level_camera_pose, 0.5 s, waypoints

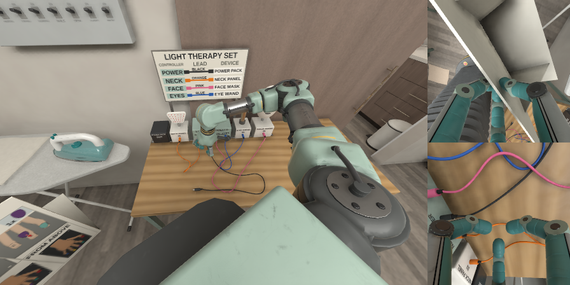R -35 553 451, -7 99 14, -61 6 -79, 23, tips 0 -19 133, 17 10 133, -17 10 133. L -531 316 -61, -3 100 2, -82 -4 57, 0, tips 0 9 145, 5 -4 145, -5 -5 145. Base. Head -35 48. Camera 1482, 0 75 67, 100 0 0
R491638363493599514439506421023t500500500i500500500m500500500 L367579235497600502418496557000t500500500i500500500m500500500 B500500500 E500500

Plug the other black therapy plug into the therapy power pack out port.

R487642338490599505496504400023t500501500m500500501 L367579235497600503418496557029t500476484i473518475m527518475
